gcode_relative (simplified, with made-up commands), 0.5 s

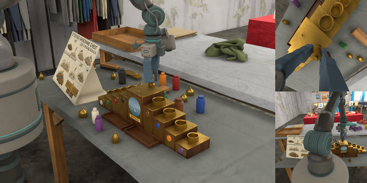R 602 -147 905, -1 0 -100, 81 58 -1, 25. Base. Camera 45 -1201 1340, 39 84 -38, 90 -43 -3

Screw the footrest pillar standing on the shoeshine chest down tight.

G91 G1 X-1.0 Y-13.6 Z-0.2 A-0.4 B0.0 C-63.3 S0.0
